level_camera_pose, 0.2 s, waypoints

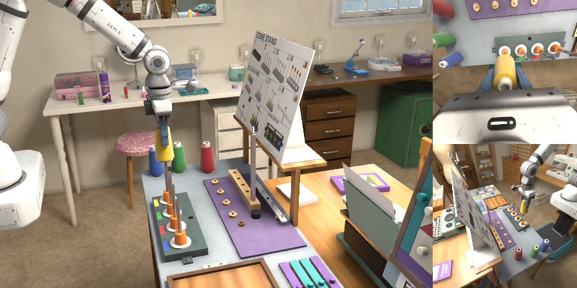R -166 440 1102, 0 100 0, 25 0 -97, 47. Camera 671, -1 39 92, 100 3 0
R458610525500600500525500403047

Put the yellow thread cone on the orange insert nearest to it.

R458620525500600500525500403040
